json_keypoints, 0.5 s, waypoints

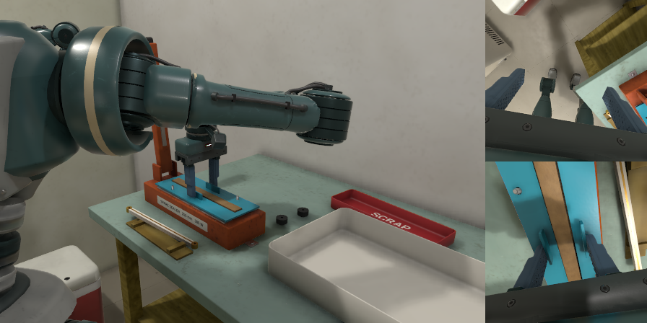R 339 -266 78, 0 0 -100, -78 63 0, 54. L 473 87 191, 0 0 -100, 0 -100 0, 110. Base. Camera -517 -463 462, 93 11 -34, 12 -99 0
{"right": {"points": [338.8, -266.3, 198.3, 367.3, -289.0, 78.2, 310.2, -242.7, 78.4]}, "left": {"points": [472.9, 86.6, 311.5, 472.8, 21.6, 191.4, 472.8, 151.6, 191.5]}, "base": [0.0, 0.0, 0.000]}

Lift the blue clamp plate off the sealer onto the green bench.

{"right": {"points": [365.6, -289.7, 242.5, 391.1, -309.8, 122.4, 340.4, -268.7, 122.5]}, "left": {"points": [472.7, 86.7, 311.6, 472.6, 21.8, 191.6, 472.7, 151.8, 191.6]}, "base": [0.1, 0.0, 0.000]}
